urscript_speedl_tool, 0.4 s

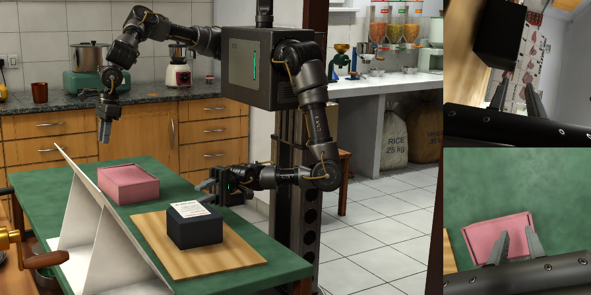R -391 440 1755, -15 98 -9, -50 0 87, 30. L -60 525 1449, -59 -1 -81, 0 -100 1, 30. Base. Camera 618, 0 26 97, 100 0 0

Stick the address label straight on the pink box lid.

speedl(in_tool([0.000, 0.000, 0.000, 0.00, 0.00, 0.00]), a=5) # right
rq_move(186) # right
speedl(in_tool([0.001, -0.018, 0.075, 0.00, 0.00, 0.00]), a=5) # left
rq_move(186) # left
set_base([0.000, 0.000, 0.000])
